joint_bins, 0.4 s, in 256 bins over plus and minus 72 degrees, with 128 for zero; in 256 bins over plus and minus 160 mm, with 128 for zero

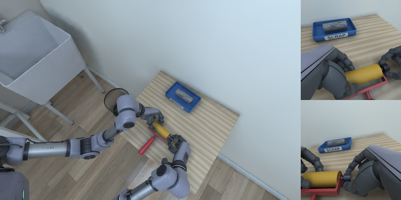R joints 55 -17 59 33 -72 12, 704 73 21, -17 73 -67, 96 27 6, 8, tips 14 30 124, 22 61 125, 5 44 63, -12 43 56, -28 40 51. L joints 46 -7 89 4 -101 47, 658 163 27, 3 -57 -82, -86 -44 27, 30, tips 15 -25 124, 23 -70 125, 5 -71 125, -12 -43 56, -28 -40 51. Torso joints 273. Base. Camera 594 -72 802, 9 44 -89, 94 -34 -7

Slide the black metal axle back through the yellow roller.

155 130 84 126 123 138 0 128 128 128 128 128 128 128 128 128 128 128 128 128 128 128 128 128 128 128 128 128 39 128 128 128 128 128 128 128 128 128 128 128 128 128 128 128 128 128 128 128
